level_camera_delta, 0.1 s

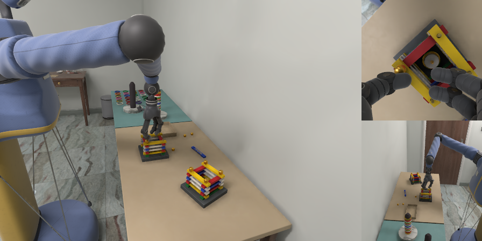R -131 516 972, 0 100 -1, 44 1 90, 27, tips 0 -28 165, 15 23 161, -15 22 160. Base. Camera 644, 2 40 92, 100 -5 0

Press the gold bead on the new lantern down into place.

R538493545501496500501t500501498i500500500m500501500 B500500500
